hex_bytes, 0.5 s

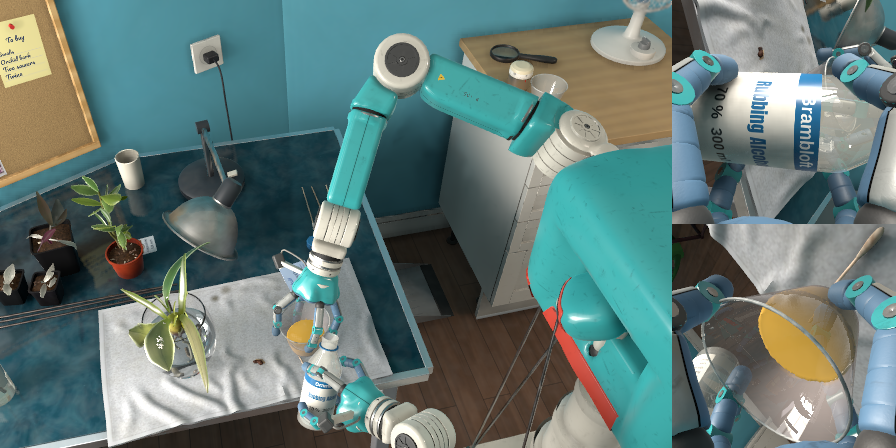R -51 957 660, -28 84 -46, 92 37 13, 82, tips 0 -49 123, 44 0 123, 0 46 124, -44 0 123. L -15 925 538, -67 40 63, -45 -89 8, 79, tips 0 47 123, 45 0 123, 0 -45 123, -40 0 123. Camera 1052, 1 72 70, 100 -1 0

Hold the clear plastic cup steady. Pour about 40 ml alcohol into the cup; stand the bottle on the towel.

A6E61183D9AD995B9778880080080080080080080080080080080080056D70B9336CB6724A97D9800800800800800800800800800800800800
